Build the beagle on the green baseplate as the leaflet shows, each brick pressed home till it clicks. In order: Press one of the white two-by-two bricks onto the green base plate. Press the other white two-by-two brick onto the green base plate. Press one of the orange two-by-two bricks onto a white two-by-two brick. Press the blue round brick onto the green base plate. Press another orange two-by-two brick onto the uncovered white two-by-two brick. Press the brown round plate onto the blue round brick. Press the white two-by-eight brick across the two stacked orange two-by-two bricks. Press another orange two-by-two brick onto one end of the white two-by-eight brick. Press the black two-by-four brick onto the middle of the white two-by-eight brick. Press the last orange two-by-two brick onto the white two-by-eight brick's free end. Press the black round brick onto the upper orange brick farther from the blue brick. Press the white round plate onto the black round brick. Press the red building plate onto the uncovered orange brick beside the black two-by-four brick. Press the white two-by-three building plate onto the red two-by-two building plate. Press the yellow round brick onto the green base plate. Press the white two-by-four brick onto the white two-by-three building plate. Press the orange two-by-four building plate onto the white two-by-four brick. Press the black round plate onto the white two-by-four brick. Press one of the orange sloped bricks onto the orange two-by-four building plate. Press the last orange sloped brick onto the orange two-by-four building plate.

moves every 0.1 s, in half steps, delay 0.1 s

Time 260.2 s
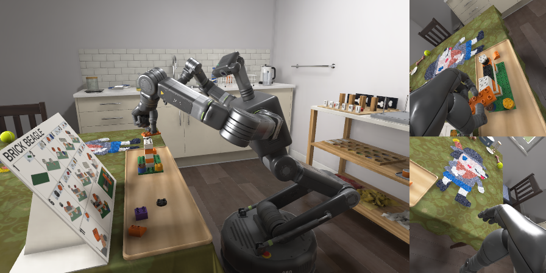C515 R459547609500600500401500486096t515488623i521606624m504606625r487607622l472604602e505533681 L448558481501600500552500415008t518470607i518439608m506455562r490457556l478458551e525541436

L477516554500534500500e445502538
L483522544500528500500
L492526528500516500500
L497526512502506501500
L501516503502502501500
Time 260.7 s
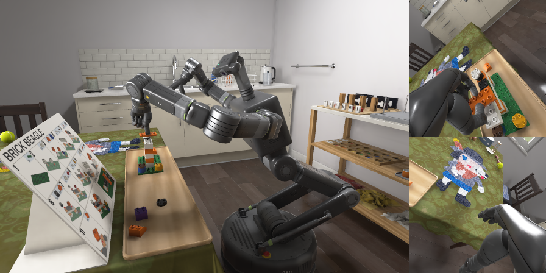C515 R459547609500600500401500486096t515488623i521606624m504606625r487607622l472604602e505532681 L443563494500600500527500404008t518470607i518439608m506455562r490457556l478458551e513541444

hold
hold
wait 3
L504500498
hold
hold
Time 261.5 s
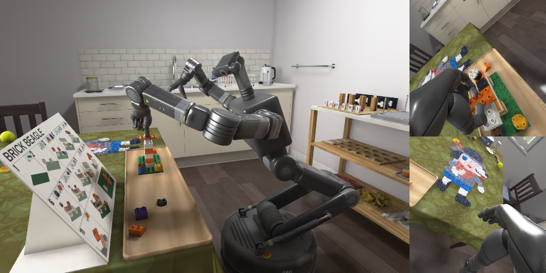C515 R459547609500600500401500486096t515488623i521606624m504606625r487607622l472604602e505532681 L443565494500600500526501403008t518470607i518439608m506455562r490457556l478458551e513543443

hold
L500500500498504499500
L498502499497508498500
L501504498
L504502500
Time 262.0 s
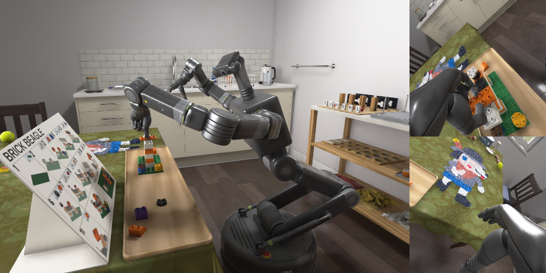C515 R459547609500600500401500486096t515488623i521606624m504606625r487607622l472604602e505532681 L442566493501600499523499403008t518470607i518439608m506455562r490457556l478458551e512543444

L503500502
L501500503
L497500501
L497500498
L500500496
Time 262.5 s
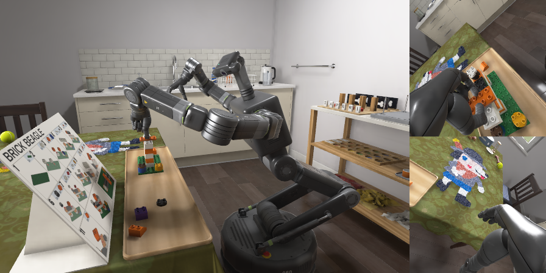C515 R459547609500600500401500486096t515488623i521606624m504606625r487607622l472604602e505532681 L442566494501600499523499403008t518470607i518439608m506455562r490457556l478458551e512543445

L505502496
L507504497
L504508500
hold
hold
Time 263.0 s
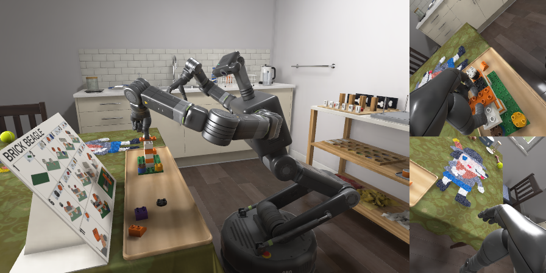C515 R459547609500600500401500486096t515488623i521606624m504606625r487607622l472604602e505532681 L442567493501600499523499403008t518470607i518439608m506455562r490457556l478458551e512543444

Lt499490494
hold
L503508499
L503512499
L503518499
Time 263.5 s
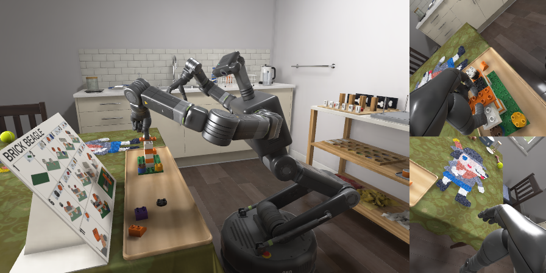C515 R459547609500600500401500486096t515488623i521606624m504606625r487607622l472604602e505532681 L442567493501600499523499403008t518470607i518438608m506455562r490457556l478458551e512544444

L502522501
L502526501
L502526501499502497500t501490495i502512495
L502524501
L502514501
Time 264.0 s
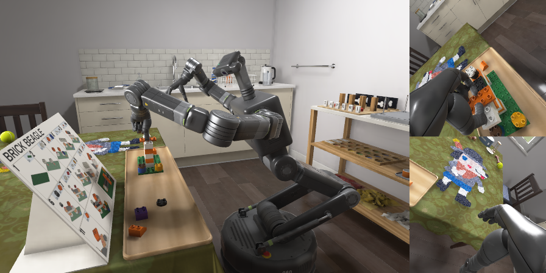C515 R460547609500600500401500486096t515488623i521606624m504606625r487607622l472604602e505532681 L442568493500600500523500403009t518470606i518438607m506455562r490457556l478458551e512544444

L502506501
L502504501
hold
hold
hold
L503500499t501492496i502509496
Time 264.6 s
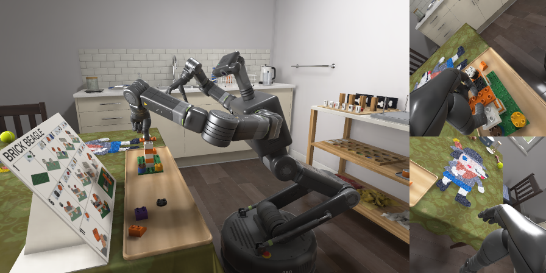C515 R459547609500600500401500486096t515488623i521606624m504606625r487607622l472604602e505532681 L442568493501600500522499402008t518470607i518438608m506455562r490457556l478458551e512544444

L503498499t500497499i500503499
Lt500501500i500499500
L503494499t500502500
L504476493499496502500t500503500i500498500e502484501
L508458484499490502500t500503500i500497500e512476496
L516460465500480500500t499505500i499493500m500501502r500501501l500501501
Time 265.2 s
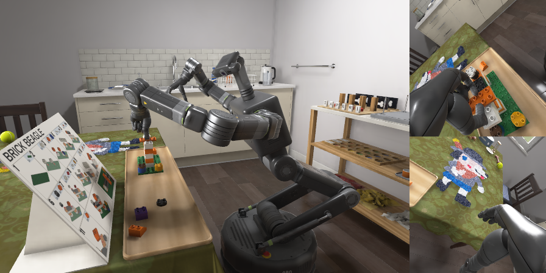C515 R459547609500600500401500486096t515488623i521606624m504606625r487607622l472604602e505533681 L442566493501600499523499403011t518472607i518437608m506455562r490457556l478458551e512543444

L521472445500470500500t498510500i498489499m500501505r500501502l500500503
L523484434502464501500t499508500i499490499m500501506r500502506l500501504
L523492434502464501500i499494500m500500506r500501504l501502506
L525498435500464500500m500500506r500503504
L525498435500462500500m500501505r500501505l500501502e556506469
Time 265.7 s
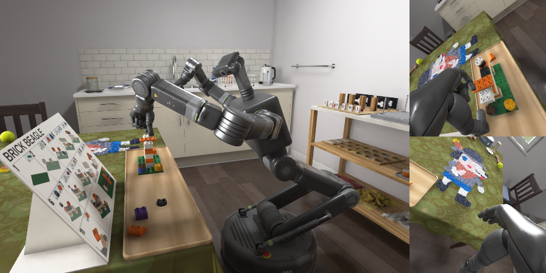C515 R459547609500600500401500486096t515488623i521606624m504606625r487607622l472604602e505533681 L447559479501600500548500412026t517482607i516425607m506456568r490459561l478459555e523542437

L523500434500462500500m500501504l500500502e552502474
L522502436500464500500
L524504437499464502500
L525510435500464500500r500500501
L523510434500464500500l501501501
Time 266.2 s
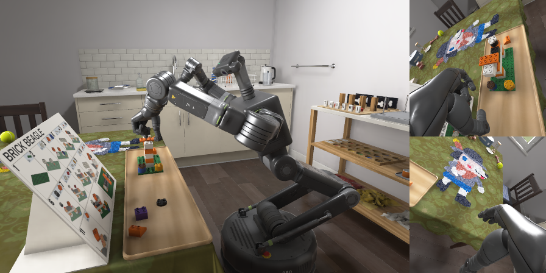C515 R460547609500600500401500486096t515488623i521606624m504606625r487607622l472604602e505532681 L453560462500600500575500434026t517482607i516425608m506457574r490460565l478460559e538544430

L522510436500464500500
L524512437500464500500
L524516437498464499500
L523524434497464501500
L522530436499464502500
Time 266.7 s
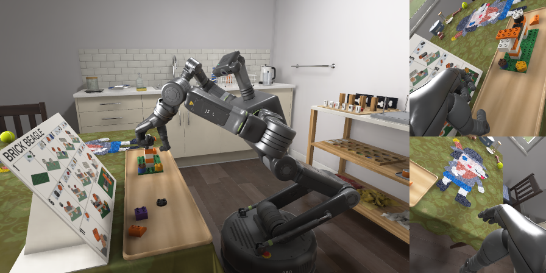C515 R459547609500600500401500486096t515488623i521606624m504606625r487607622l472604602e505532681 L459564444501600501593500462026t517482607i516425608m506457574r490460566l479461560e550548426

L524538437500462500500
L523548439500464500500
L522566440500468500500
L519578448497472501500
L515578467497480501500
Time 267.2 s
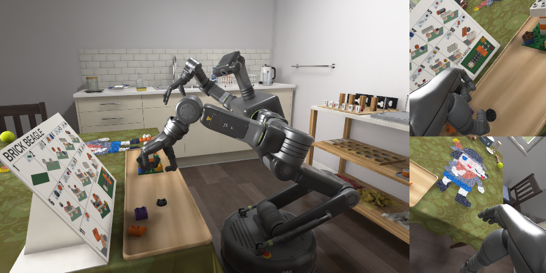C515 R459547609500600500401500486096t515488623i521606624m504606625r487607622l472604602e505532681 L465577427500600501600500494026t517482607i516425608m506457574r490460566l479461560e562553424

L508570484500488500500
L504554493
L501534498
L502516501
hold
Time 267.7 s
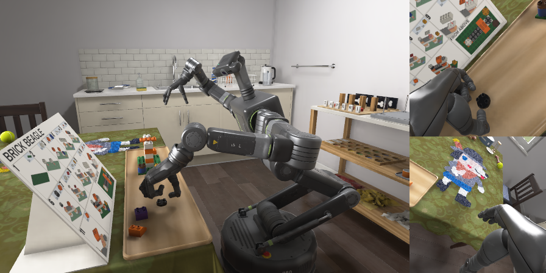C515 R459547609500600500401500486096t515488623i521606624m504606625r487607622l472604602e505532681 L467593421500600501600500504026t517482607i516425608m506457574r490460566l479461560e568556424

hold
hold
L501496503
hold
L500494504
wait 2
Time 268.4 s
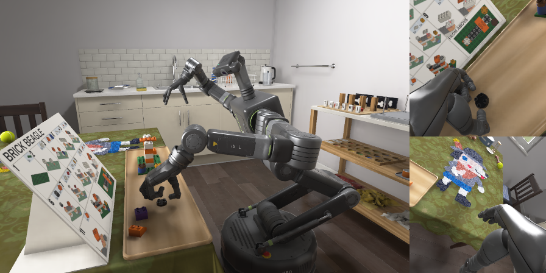C515 R459547609500600500401500486096t515488623i521606624m504606625r487607622l472604602e505532681 L467594422500600500600500504026t517482607i516425608m506457574r490460566l479461560e568556424

hold
L502506501
L502516501
L502516501
L502510501
hold
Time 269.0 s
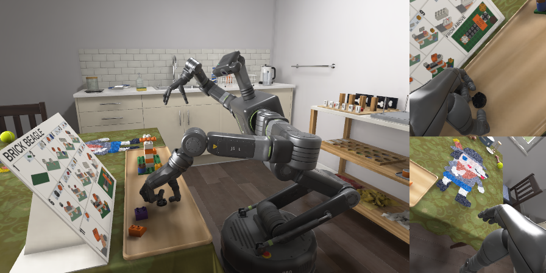C515 R459547609500600500401500486096t515488623i521606624m504606625r487607622l472604602e505532681 L467597422500600500600500504026t517482607i516425608m506457574r490460566l479461560e568556424

hold
L501498503
hold
hold
L502496501
hold
L503496499
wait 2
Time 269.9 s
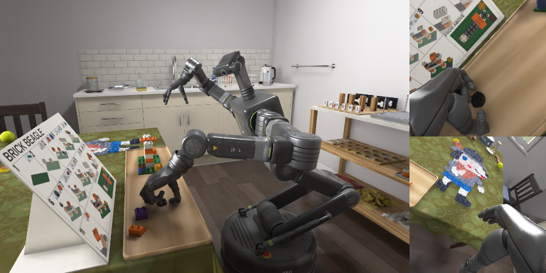C515 R459547609500600500401500486096t515488623i521606624m504606625r487607622l472604602e505532681 L467598422500600500600500504026t517482607i516425608m506457574r490460566l479461560e568556424

hold
Lt500495500i501505500
hold
Li501505500
Li500505500
Li500505500
Lt500498500i500505500
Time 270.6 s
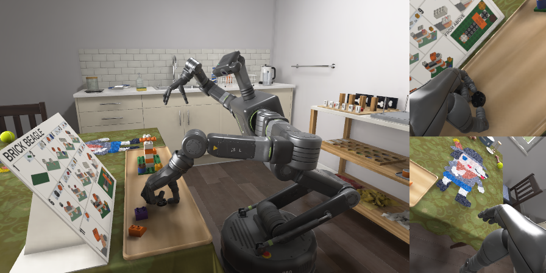C515 R459547609500600500401500486096t515488623i521606624m504606625r487607622l472604602e505532681 L467598422500600500600500504018t517477607i517431608m506457574r490460566l479461560e569556424

Li500501500
Lt500497498i500503498m500500499r500500499l500500499
Lt500494497i501507496m500500497r500500497l500500497
Lt501491497i502510496
L502486501t501493498i502509497m500500497r500500497l501500497
L502464501t501491497i502511496m500500497r500500497l501499497
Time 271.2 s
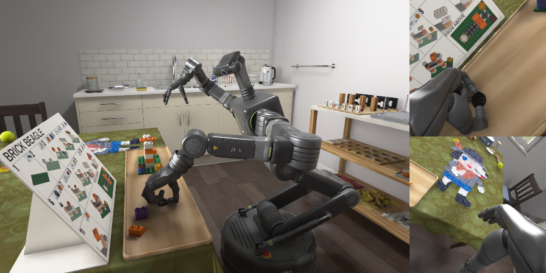C515 R459547609500600500401500486096t515488623i521606624m504606625r487607622l472604602e505532681 L467597422500600500600500504015t517475606i517434608m506457571r490460564l479461557e569556424

L498438506t501490496m500500497r500500497
L497416515m500500497r500500497l500500498
L493402526t500490496m500500497r500500497l500500498
L487404542500498500500
L482414557i502511495m500500497r500499498l500499498
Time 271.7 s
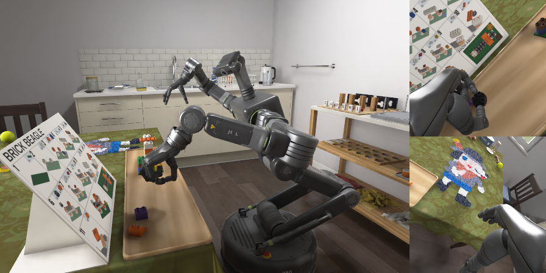C515 R459547609500600500401500486096t515488623i521606624m504606625r487607622l472604602e505532681 L466579425500600501600500504015t518475607i518434608m507457567r491460559l479460553e565555424

L478424571498496499500
L474438581e444474506
L472452587500496500500m500499498r499499499l500499499e447470509
L471462593500496500500
L469472596500494500500
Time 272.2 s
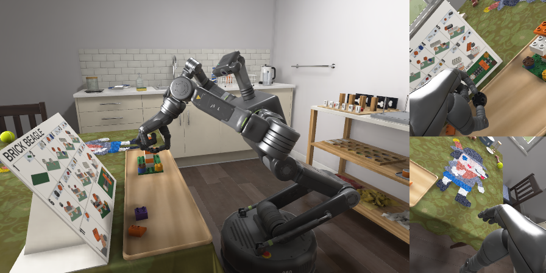C515 R459547609500600500401500486096t515488623i521606624m504606625r487607622l472604602e505532681 L459562445500600500600500508015t517475607i518434608m507456564r490459557l479459552e552549425

L468480598m500499499r500499499
L469486599500496500500
L470492598500496500500
L469498596499494502500e434478531
L472510587r500499499e445480529
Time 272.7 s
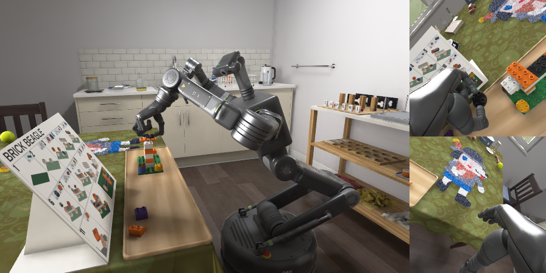C515 R459547609500600500401500486096t515488623i521606624m504606625r487607622l472604602e505532681 L450559471500600500599500512016t517475607i518434608m506455562r490458556l478459551e534543431

L479524570502498501500
L486532543502498501500
L495530518500498500500
L501522506
hold
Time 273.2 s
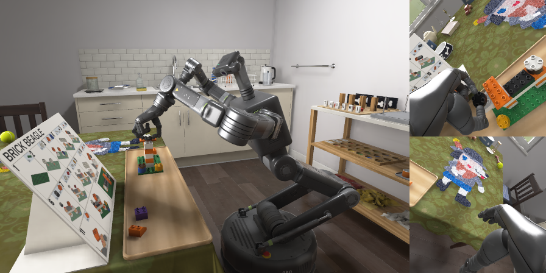C515 R459547609500600500401500486096t515488623i521606624m504606625r487607622l472604602e505532681 L445566484500600500599500515016t517475607i518434608m506455562r490457556l478459551e525541436

hold
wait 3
L501500498
hold
hold
L503498499
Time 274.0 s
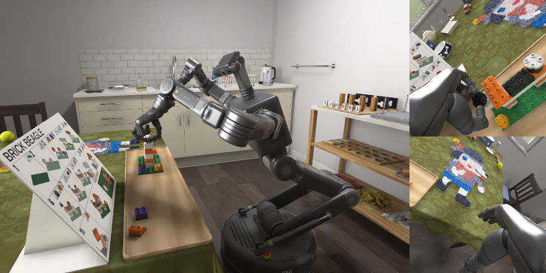C515 R459547609500600500401500486096t515488623i521606624m504606625r487607622l472604602e505532681 L445567484500600500599500515016t517475607i518434608m506455562r490457556l478459551e525542436

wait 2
L501498503502506497500
L498496503504510493500
L499498502504508493500
L502500501
L502502501
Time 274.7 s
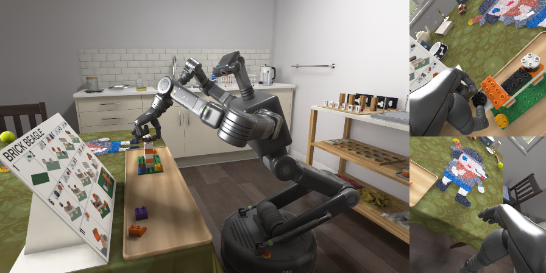C515 R459547609500600500401500486096t515488623i521606624m504606625r487607622l472604602e505532681 L445567484504600502599496510016t517475607i518434608m506455562r490457556l478459551e524542436

L500502500
L500502500
L501500498
L504500498
L506500499
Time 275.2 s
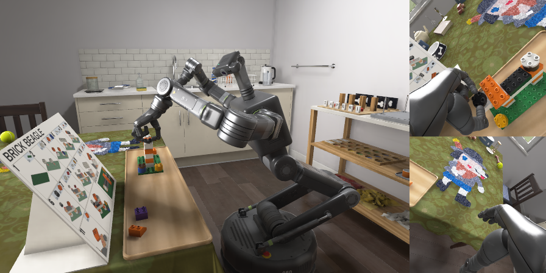C515 R459547609500600500401500486096t515488623i521606624m504606625r487607622l472604602e505532681 L445567484504600502599496509016t518475607i518434608m506455562r490457556l478459551e524542436

L506502502
L505502503
L501500503
L500502500
L500502500
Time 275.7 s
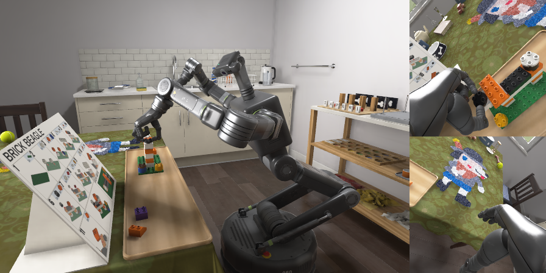C515 R459547609500600500401500486096t515488623i521606624m504606625r487607622l472604602e505532681 L445568485504600502599496510015t517475607i518434608m506455562r490457556l478459551e524543436

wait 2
L500500500t500495498i501506498
L500496500t499500500i500501500
Lt500501500i500499500
L502494501t500502500i500498500
L503484499t500503500i500497500
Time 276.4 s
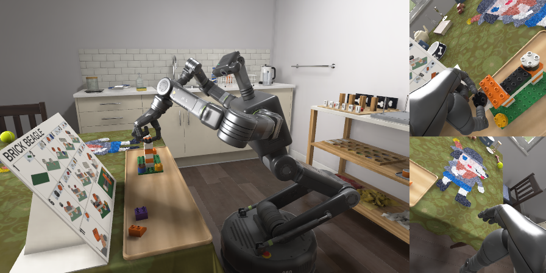C515 R459547609500600500401500486096t515488623i521606624m504606625r487607622l472604602e505532681 L445567484504600502599495509016t517475607i518433608m506455562r490457556l478459551e524543436

L503472499t499504500i499495500m500500501r500500501l500500501
L502466501t499506500i499492500m500501505r500500503l500500503
L502466501t499504499m500502507r500501504l500501503
L502468501m500502508r500502507l501502505
L503470499m500500506r500501504l500501503
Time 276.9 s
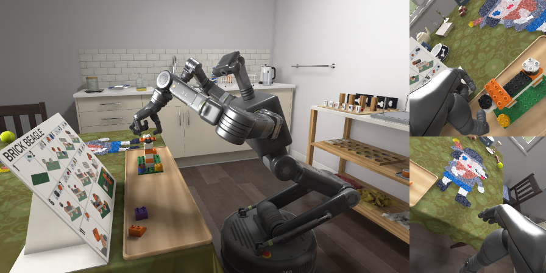C515 R459547609500600500401500486096t515488623i521606624m504606625r487607622l472604602e505532681 L445561485504600502599496509026t516482607i517425608m506457568r490458559l478459554e523540437

L503480499i500500499m500500505r499499503l500500503
Lr500500502l500500502
Lr500500502
hold
Lr500500501l500500501
Lt501501504i500497506m499500504
Lt502508513i501487515m499495523
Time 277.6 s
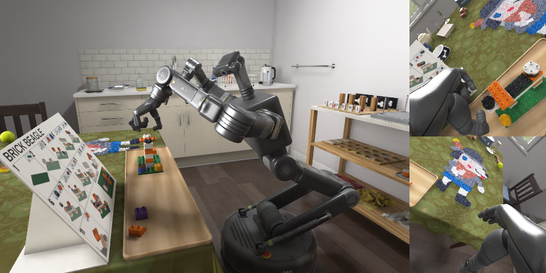C515 R459547609500600500401500486096t515488623i521606624m504606625r487607622l472604602e505532681 L445558484504600502599496509026t516482606i517424607m506457574r490459565l478460558e523539438

Lt501519517i503477517m498472544r500501501
Lt497525512i505476510m499448544
Lt499521505i505488503m500448527l501501501
Lt499512500i505494499m503462508
Lt500505499m502482500
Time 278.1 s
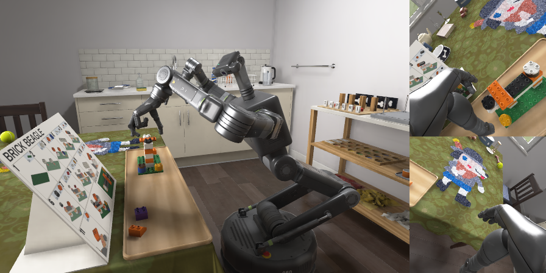C515 R459547609500600500401500486096t515488623i521606624m504606625r487607622l472604602e505532681 L445558484504600502599496509088t515507624i521397625m504412625r490460566l478461559e523539438

hold
L502498501500496500500t499497501i500505501m500503500
L502498501499484502500t499492501i500511501m500510500e498492503
L502498504498472503500t500486501i500514501m500512500
L502496504500466504500t500487500i500511500m500511500
